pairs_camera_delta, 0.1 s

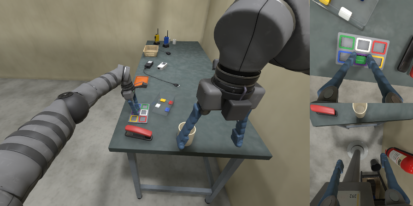R 132 92 340, 0 78 63, 100 -3 3, 124. L -112 42 858, 21 77 61, -7 63 -77, 34. Camera 598, 0 -78 -63

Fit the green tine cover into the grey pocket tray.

R: position x=+0 y=+0 z=+0 | L: position x=+0 y=+0 z=+0 rotation rx=+0.0 ry=+0.0 rz=-0.1 grip=-6
